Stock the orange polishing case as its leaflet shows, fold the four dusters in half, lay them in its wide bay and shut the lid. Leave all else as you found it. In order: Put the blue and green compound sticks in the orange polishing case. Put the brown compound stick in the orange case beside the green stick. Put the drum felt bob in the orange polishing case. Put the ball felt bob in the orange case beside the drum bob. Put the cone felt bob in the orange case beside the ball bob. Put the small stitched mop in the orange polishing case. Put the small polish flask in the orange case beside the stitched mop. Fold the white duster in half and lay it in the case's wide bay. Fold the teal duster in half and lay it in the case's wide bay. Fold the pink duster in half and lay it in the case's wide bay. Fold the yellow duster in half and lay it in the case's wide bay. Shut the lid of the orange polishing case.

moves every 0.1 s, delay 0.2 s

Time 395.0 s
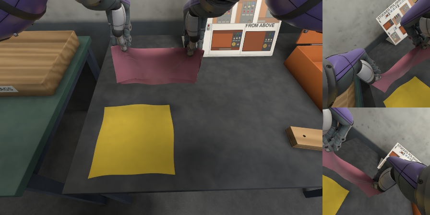C554 R519553334500600501494499600000t515533624i520546624m504545624r487547622e593520288 L479550335500600501489501401000t515465624i522452625m504453623r488453622e409530289 E500554

B499472501
B499471501
B499470501
B499469500
B499468500
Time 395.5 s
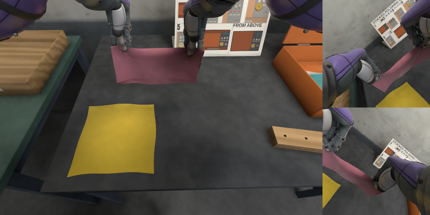C554 R519553334500600501494499600000t515533624i520546624m504545624r487547622e592520289 L479550335500600501489501401000t515465624i522452625m504453623r488453622e409530289 E500554

B499466501
B499465501
B499465501
B499464501
B499463501
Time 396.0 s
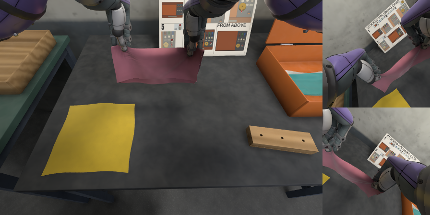C554 R519553334500600501494499600000t515533624i520546624m504545624r487547622e592520289 L479550335500600501489501401000t515465624i522452625m504453623r488453622e408530289 E500554

B499463501
B499462501
B499462501
B498460501
B498460501
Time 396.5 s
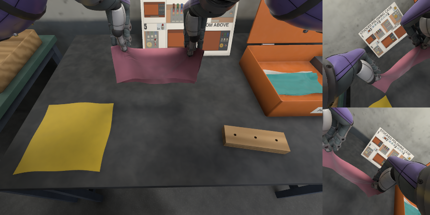C554 R519553334500600501494499600000t515533624i520546624m504545624r487547622e590520289 L479550335500600501489501401000t515465624i522452625m504453623r488453622e407530289 E500554

B499460501
B499460501
R499500501 B499460501
B499459501
B499459501
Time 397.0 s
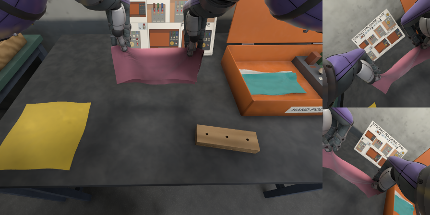C554 R519553334500600501494499600000t515533624i520546624m504545624r487547622e593520288 L479550335500600501489501401000t515465624i522452625m504453623r488453622e409530289 E500554

B498459501
B498459501
B499459501
B499461501
B499461501
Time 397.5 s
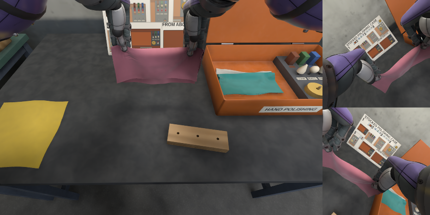C554 R519553334500600501494499600000t515533624i520546624m504545624r487547622e592520289 L479550335500600502489502401000t515465624i522452625m504453623r488453622e409530289 E500554

B499460501
B499460501
B498462501
B498462501
B499463501
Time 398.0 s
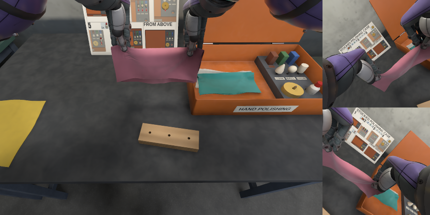C554 R519553334500600501494499600000t515533624i520546624m504545624r487547622e592520289 L479550335500600501489501401000t515465624i522452625m504453623r488453622e408530289 E500554

B499464501
B499464500
B499465500
B499466501
B499467501
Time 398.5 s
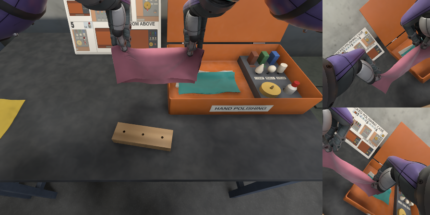C554 R519553334500600501494499600000t515533624i520546624m504545624r487547622e592520289 L479550335500600501489501401000t515465624i522452625m504453623r488453622e409530289 E500554

B499468501
B499470501
B499470501
B499471501
B499473500
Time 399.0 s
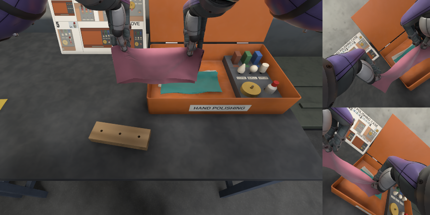C554 R519553334500600501494499600000t515533624i520546624m504545624r487547622e593520289 L479550335500600501489501401000t515465624i522452625m504453623r488453622e409530289 E500554

B499474500
B499475501
B500477501
B500478501
B499480500
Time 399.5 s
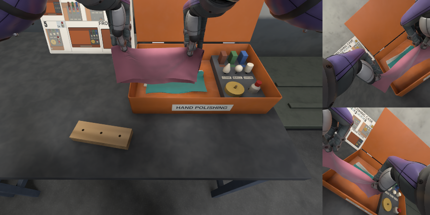C554 R519553334500600501494499600000t515533624i520546624m504545624r487547622e592520289 L479550335500600502489502401000t515465624i522452625m504453623r488453622e409530289 E500554

B499481500
B499483500
B500485501
B500486501
B500487500
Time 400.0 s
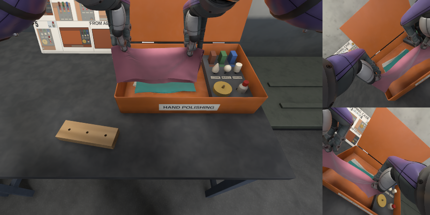C554 R519553334500600501494499600000t515533624i520546624m504545624r487547622e592520289 L479550335500600502489502401000t515465624i522452625m504453623r488453622e408530289 E500554

B499489500
B499491500
B500493500
B500494500
B500496500
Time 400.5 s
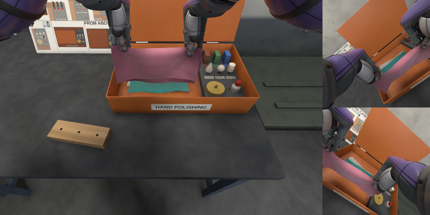C554 R519553334500600501494499600000t515533624i520546624m504545624r487547622e592520289 L479550335500600502489502401000t515465624i522452625m504453623r488453622e409530289 E500554

hold
hold
hold
hold
hold
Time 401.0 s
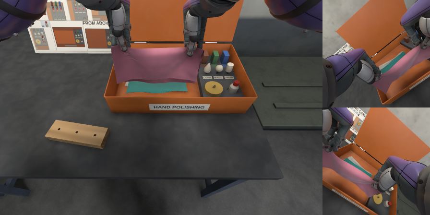C554 R519553334500600501494499600000t515533624i520546624m504545624r487547622e592520289 L479550335500600501489501401000t515465624i522452625m504453623r488453622e409530289 E500554

hold
hold
hold
hold
hold
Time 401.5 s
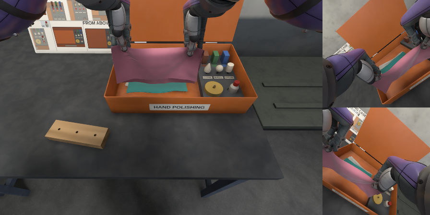C554 R519553334500600501494499600000t515533624i520546624m504545624r487547622e592520289 L479550335500600501489501401000t515465624i522452625m504453623r488453622e409530289 E500554

hold
hold
R500501500 L500501500e501504502
R499506500 L500506500
R499511500 L499511500
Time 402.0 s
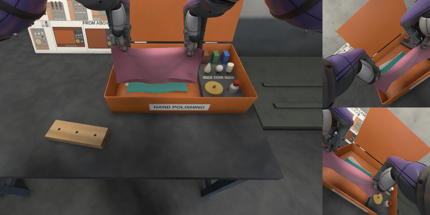C554 R519552334500600501494499600000t515533624i520546624m504545624r487547622e592520289 L479549334500600502489502401000t515465624i522452625m504453623r488453622e409529289 E500554

R498514500 L498514500
R498519500 L498519500
R498521500 L498522500
R498522500 L498522500
R498522501 L498522501
